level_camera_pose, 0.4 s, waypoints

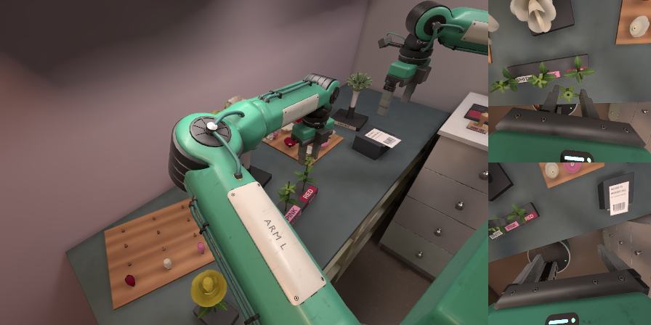R 409 352 640, 0 100 0, 81 0 59, 110. L 174 483 574, 0 100 -1, 85 0 52, 40. Base. Camera 687, -2 65 76, 100 3 0
R602588410500600500581500559110 L544621394500600499585500552040 B500500500

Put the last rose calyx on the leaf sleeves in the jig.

R602588410500600500580500559110 L547625402501600500584500554036
